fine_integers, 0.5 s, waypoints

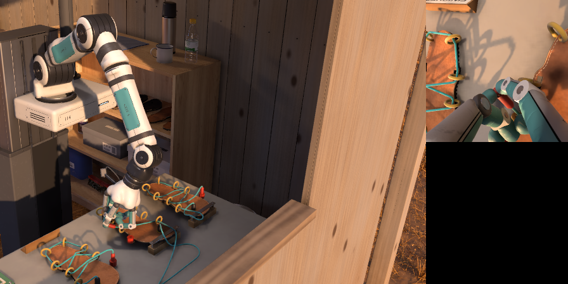R 516 -246 62, -35 -33 -88, 71 52 -48, 37, tips 0 26 108, 10 -3 148, 16 22 108, -16 22 108, -8 -2 147. Base. Camera 1419 -1240 975, -44 79 -43, 85 51 7
51646,-24624,6196,-12847,-25885,6936,3731,0,2575,10821,1006,-272,14816,1594,2222,10844,-1614,2150,10799,-791,-177,14658,0,0,0

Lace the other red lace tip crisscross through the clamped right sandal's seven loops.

50299,-28704,10075,-10058,-27195,7480,3691,0,2544,10837,377,-191,14527,1619,2142,10834,-1598,2147,10781,-267,-111,14384,4,6,0
